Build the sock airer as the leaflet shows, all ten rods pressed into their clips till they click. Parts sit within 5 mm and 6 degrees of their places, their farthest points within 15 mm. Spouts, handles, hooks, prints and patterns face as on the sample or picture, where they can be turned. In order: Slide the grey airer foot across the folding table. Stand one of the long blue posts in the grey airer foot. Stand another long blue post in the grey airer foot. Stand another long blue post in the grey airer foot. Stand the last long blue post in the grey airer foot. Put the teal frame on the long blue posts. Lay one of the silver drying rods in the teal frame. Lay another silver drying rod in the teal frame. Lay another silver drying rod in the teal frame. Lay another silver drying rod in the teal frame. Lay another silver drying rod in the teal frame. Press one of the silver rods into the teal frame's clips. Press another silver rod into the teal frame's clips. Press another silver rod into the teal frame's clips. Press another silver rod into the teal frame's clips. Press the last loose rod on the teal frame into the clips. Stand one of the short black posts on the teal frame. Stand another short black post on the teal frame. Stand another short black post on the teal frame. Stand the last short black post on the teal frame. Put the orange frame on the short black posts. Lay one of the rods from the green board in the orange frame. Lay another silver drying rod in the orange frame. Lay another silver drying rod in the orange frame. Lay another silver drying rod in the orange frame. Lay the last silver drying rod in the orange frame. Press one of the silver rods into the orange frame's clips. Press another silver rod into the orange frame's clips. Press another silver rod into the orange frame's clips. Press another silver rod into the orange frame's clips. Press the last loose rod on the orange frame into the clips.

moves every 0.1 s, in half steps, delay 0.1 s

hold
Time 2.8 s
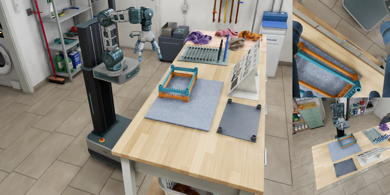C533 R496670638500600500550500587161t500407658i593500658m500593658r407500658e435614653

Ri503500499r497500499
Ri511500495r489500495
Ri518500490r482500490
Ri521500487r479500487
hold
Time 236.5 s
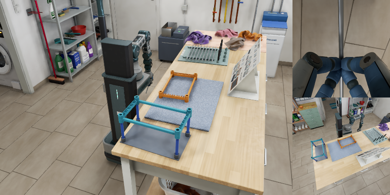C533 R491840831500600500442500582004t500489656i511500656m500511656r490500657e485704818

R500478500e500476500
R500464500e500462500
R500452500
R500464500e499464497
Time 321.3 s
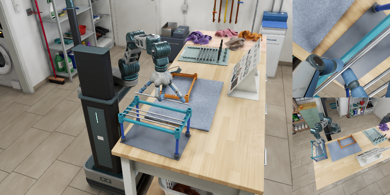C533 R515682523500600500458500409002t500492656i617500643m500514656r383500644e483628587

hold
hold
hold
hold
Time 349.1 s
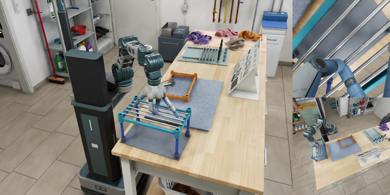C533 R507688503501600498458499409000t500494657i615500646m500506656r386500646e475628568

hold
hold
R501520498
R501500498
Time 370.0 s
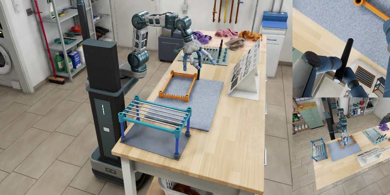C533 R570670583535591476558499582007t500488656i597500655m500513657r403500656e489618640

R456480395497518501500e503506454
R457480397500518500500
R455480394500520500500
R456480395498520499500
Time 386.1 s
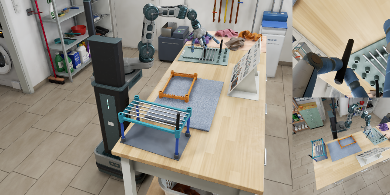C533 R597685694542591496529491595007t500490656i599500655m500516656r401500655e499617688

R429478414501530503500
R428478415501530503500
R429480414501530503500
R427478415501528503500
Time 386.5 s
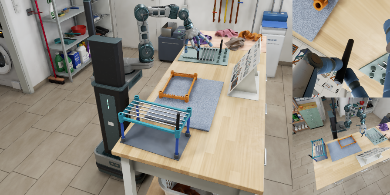C533 R582680676540591488549490586007t500490656i599500655m500516656r401500655e484617684

R428478415499528502500e445510487
R428478415498530503500e450512490
R428478415498530503500
R429478414498530503500
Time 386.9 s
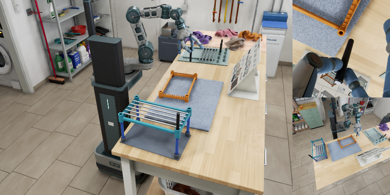C533 R566676659536591480566490574007t500490656i599500655m500516656r401500655e472620682

R428478413498530503500
R428478415498532503500t500524484i499500501m500461469r501500501
R428478415496532502500
R428478415495530504500
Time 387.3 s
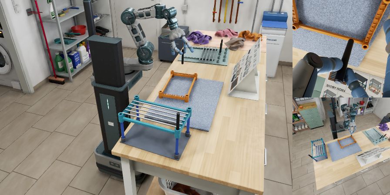C533 R550671641530591471581492558007t500490656i598500656m500516656r402500656e466622685

R429478414497530505500
R430478412497532505500i501500499m500461468r499500499
R430478412497532505500
R429478414497530505500
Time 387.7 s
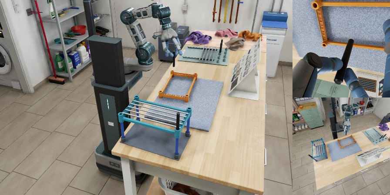C533 R534667623520591464592495539007t500490656i598500656m500515656r402500656e467622688

R429478414497530505500i499500500r501500500
R431478415497532505500e531488486
R433480416497530505500
R441482425498526503500
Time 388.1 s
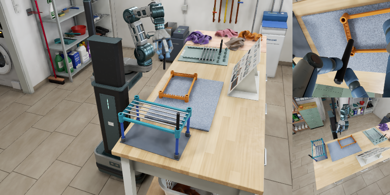C533 R519662606509591460598498519007t500490656i597500656m500515656r403500656e473620685

R453486441498520503500
R470490464496514502500
R488496484
R498498496
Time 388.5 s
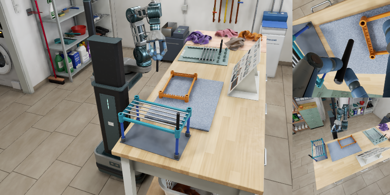C533 R511660598504591458600500508007t500490656i597500656m500515656r403500656e477619682

hold
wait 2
B495500501
B485500501
B474500503
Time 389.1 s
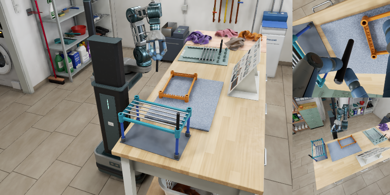C533 R511660597504590457600500509007t500490656i597500656m500515656r403500656e476619680

B465500504
B456500505
B448500506
B442500507
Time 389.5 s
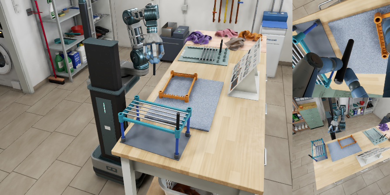C533 R505660582504590458600500510007t500490656i597500656m500515656r403500656e469619663

B438499507
B435499507
B433499506
B433500505
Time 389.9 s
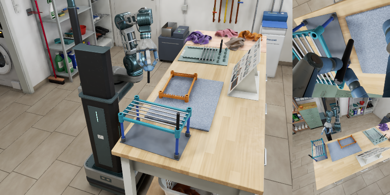C533 R496660558505590458599500512007t500490656i597500656m500515656r403500656e458619638

B435500506
B439500507
B444499507
B450500505
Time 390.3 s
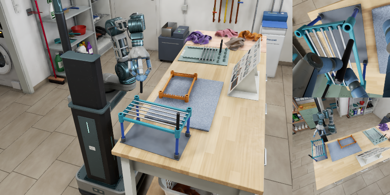C533 R487660533506591458599500514007t500490656i597500656m500515656r403500656e448619613

B458500503
B468500503
Rt500523484m500460467 B478500503
R502500504500500500500 B489500501
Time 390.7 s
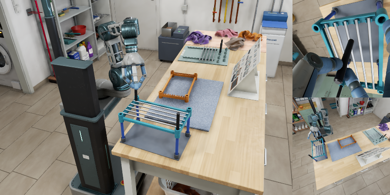C533 R483660518507591458599500515007t500490656i597500656m500515656r403500656e443619599

hold
hold
hold
hold
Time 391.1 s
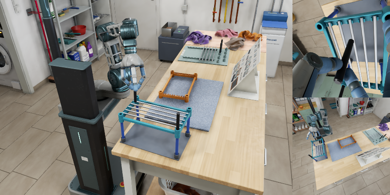C533 R482660517507591458599500515007t500490656i597500656m500515656r403500656e443619598

R481500489
R460498477
R437498462
R426498456
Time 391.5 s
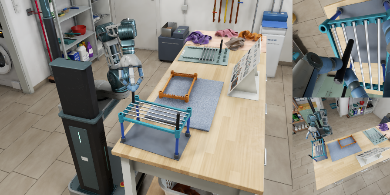C533 R477660513506591458599500515007t500490656i597500656m500515656r403500656e440620598

R432498461
R448498470
R472500484
R490500494
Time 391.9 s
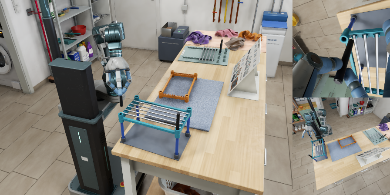C533 R464660506507591458599500515007t500490656i597500656m500515656r403500656e435621596

hold
hold
hold
R504504489502498501500
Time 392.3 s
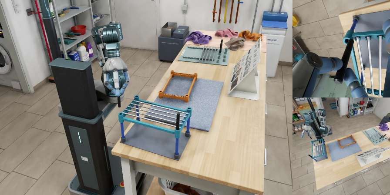C533 R463660506507591458599500515007t500490656i597500656m500515656r403500656e435621596

R506508478503496499500
R504512472503496499500
R501512473504498498500
R504516481503498499500
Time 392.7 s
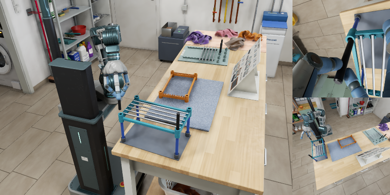C533 R464662501508592461599499517007t500490656i597500656m500515656r403500656e433620590

R502522485503498499500
R501526494
R500528500
R501528503e480504498
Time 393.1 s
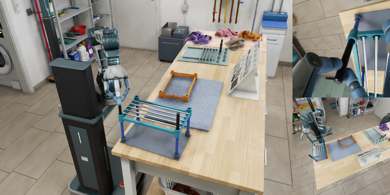C533 R464667499508592461598498518007t500490656i597500656m500515656r403500656e430620588

R501530503
R498534499
R500534500
R500532500
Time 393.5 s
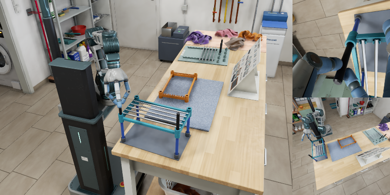C533 R464671499509592461598498518007t500489656i597500656m500515656r403500656e427621588

R500528500t500523485
R500524500t500526482m500463471
R500522500
R500510500
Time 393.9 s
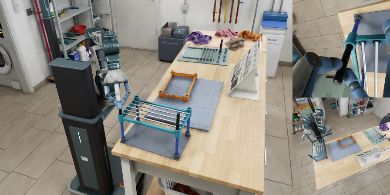C533 R464672499509591460598498518006t500490655i597500656m500515656r403500656e427621588

R502498501
R503496499
hold
hold
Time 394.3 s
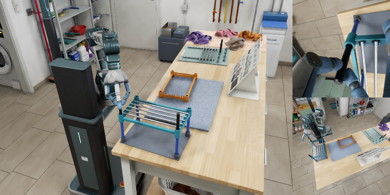C533 R465671499508592462598498518007t500490655i597500656m500515656r403500656e428621588

R500496500t500519488m500470480
R500494500t500507496m500489494
R500492500t500499500m500501500
R499488502t500497500m500503500
R499472502t500495500m500504500
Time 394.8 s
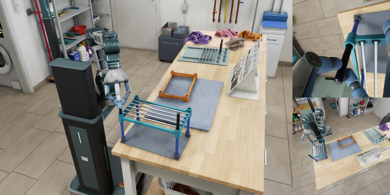C533 R465670499508592462598499518011t500488656i597500656m500518657r403500656e428621588

R499456502t500483500i513500493m500514500r487500493
R502450504500496500500t500484501i515500492r485500492
R508454509500494500500t500489501i519500488m500507500r481500488
R522470531500490500500t500497501i516500489m500502501r484500489
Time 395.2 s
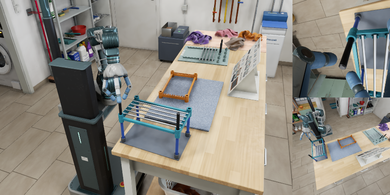C533 R465661500509592462598498520039t500472656i609500650m500529657r391500650e432620588

R538488551500486500500i512500491r488500491
R552504571500480500500i507500494r493500494
R560514585501476498500
R563520591501474498500
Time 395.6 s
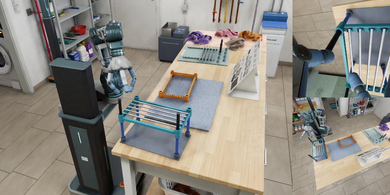C533 R474660511514592463595498531041t500471657i623500639m500530658r377500639e432622595

R563522591502472497500i501500499r499500499e464516519
R564522589502472497500e462514506
R563520587504472498500
R566520590504472498500
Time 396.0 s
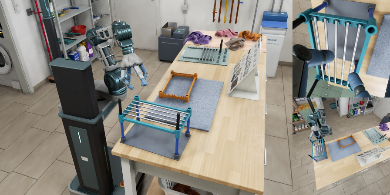C533 R488664530523592467587496549041t500471657i624500639m500530658r376500639e425625599

R566520590505472496500
R563520591505474496500
R564520589505474496500
R566520590504472498500
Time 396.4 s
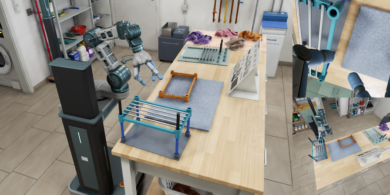C533 R503669549530592474576493565040t500471657i624500639m500530658r376500638e422626597

R564520589504472498500
R564520589504472498500
R566520590502472497500
R566520590502472497500
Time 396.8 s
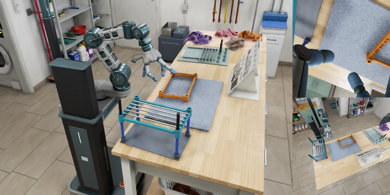C533 R517673567536592482562491578040t500471657i624500638m500530658r376500638e426624593

R566520590504474498500e539482483
R565520588503474499500e548480488
R565522588501472498500
R566520590501472498500
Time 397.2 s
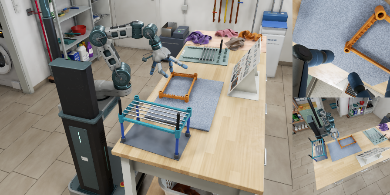C533 R531678586539592490545490589040t500471657i624500638m500530658r376500638e436620591

R567520589501474498500
R568520587499474497500
R568522587499474497500
R567520589499474497500
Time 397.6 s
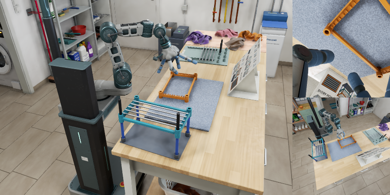C533 R546682605540592497528491596040t500471657i624500638m500530658r376500638e451617596

R567520589499474497500
R567520589499474497500
R568522587498474496500
R570522588498474496500
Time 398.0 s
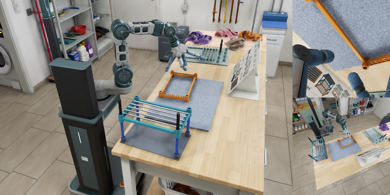C533 R560686624540591504509492599040t500471657i624500638m500530658r376500638e467617604

R570522588497474498500
R570520588497474498500
R568520587498474496500
R569520585498476496500
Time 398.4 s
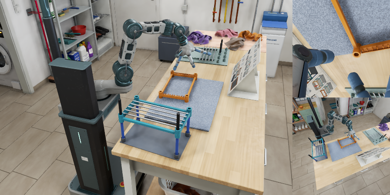C533 R574691642540591509490495599040t500471657i624500638m500530658r376500638e483622614

R569522585496476495500
R568522587496476495500
R565520581496476495500
R554516563498482496500
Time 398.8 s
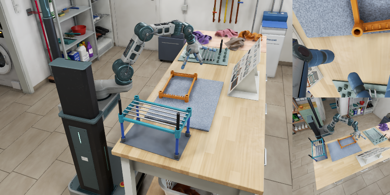C533 R588695661539591513473498596040t500471657i624500638m500530658r376500638e498633626

R541512544499488495500
R524504523500492496500
hold
R501500498
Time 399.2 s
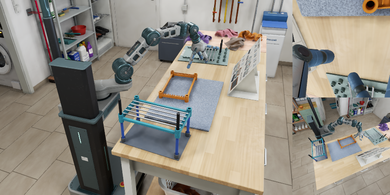C533 R596697669539591515464500593040t500471657i624500638m500530658r376500638e504640631

hold
hold
hold
hold
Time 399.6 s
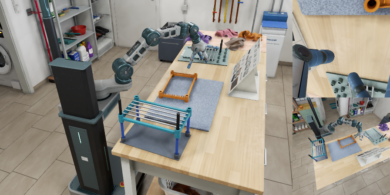C533 R596697669540590515464500593040t500471657i624500638m500530658r376500638e503639630

B505500500
B513500499
B522500498
B530500496
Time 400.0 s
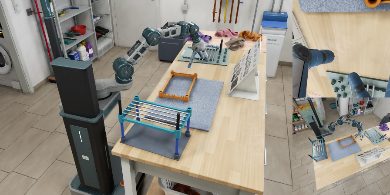C533 R597697673540590516464500593040t500471657i624500638m500530658r376500638e505639635

B539500495
R502500501 B546500494
B552500494
B558499493
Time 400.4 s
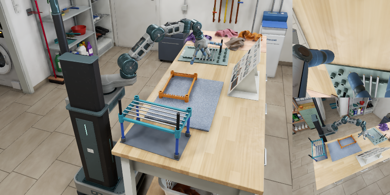C533 R605697689540590515466500594040t500471657i624500638m500530658r376500638e512640652

B563499492
B566499493
B568500495
B569500494
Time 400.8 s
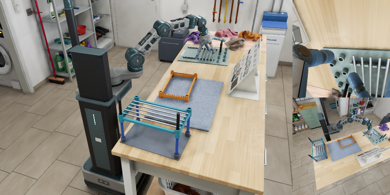C533 R618697711540590514468500595040t500471657i624500638m500530658r376500638e524640676

B569499492
B567499491
B564499493
B560500495
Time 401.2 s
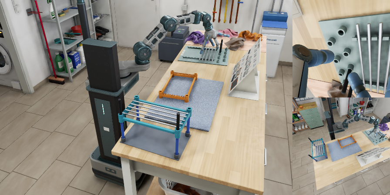C533 R631697734541590513470500596040t500471657i624500638m500530658r376500638e536640701

B556500495
B550500495
B542500495
B534500496
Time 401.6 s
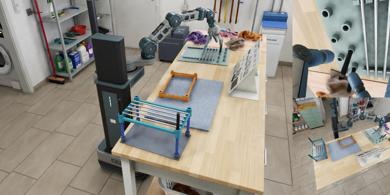C533 R641698752541590512472500596040t500471657i624500638m500530658r376500638e545640720

B526500497
B518500497
B508500499
hold
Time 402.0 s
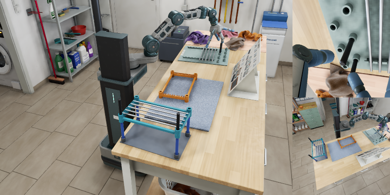C533 R645698758541590512472500596040t500471657i624500638m500530658r376500638e549640727

hold
hold
hold
hold
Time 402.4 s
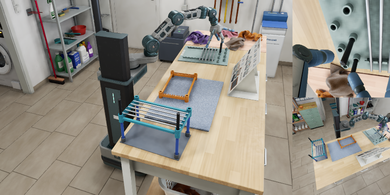C533 R644697758541590512472500596040t500471657i624500638m500530658r376500638e549640727

hold
R491502504500498500500
R483502509
R487500506
